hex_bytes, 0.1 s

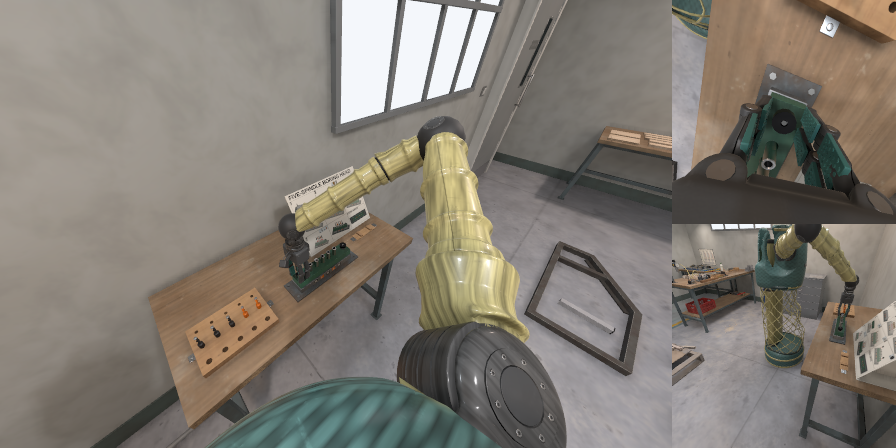R -140 697 538, 0 100 -1, -73 0 68, 40. Base. Camera 1607, 0 64 77, 100 0 0

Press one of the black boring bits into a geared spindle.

8058027A8800800800A38800800800
